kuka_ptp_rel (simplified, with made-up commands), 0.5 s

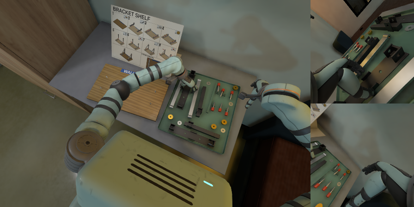R joints 80 65 -52 113 96 -104 96, 535 -185 257, 0 0 -100, 100 0 0, 81, tips 13 -10 103, 18 89 104, 3 90 105. L joints 65 30 -50 63 111 -77 -34, 574 65 27, 0 1 -100, -7 100 1, 47, tips 13 -10 104, 18 -69 105, 4 -69 105. Torso joints 232. Base. Camera 145 4 833, 31 22 -92, 46 -89 -5

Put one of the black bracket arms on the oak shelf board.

L: PTP_REL {A1 0.68, A2 0.22, A3 -0.02, A4 0.79, A5 0.22, A6 -0.52, A7 1.33}
L: GRIP(46.6)
